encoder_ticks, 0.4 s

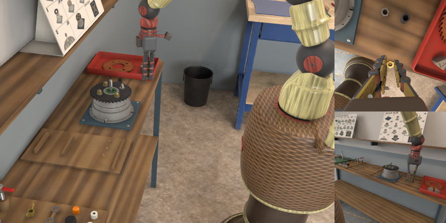R joints 24 27 31 78 1 44 -46, 592 -226 74, 0 0 -100, 35 -94 0, 16. Torso joints 246. Base. Camera 373 1166 800, 7 -84 -54, -99 -12 6
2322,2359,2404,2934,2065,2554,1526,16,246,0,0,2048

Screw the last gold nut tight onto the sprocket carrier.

2260,2330,2393,2946,2071,2581,1027,11,246,0,0,2048
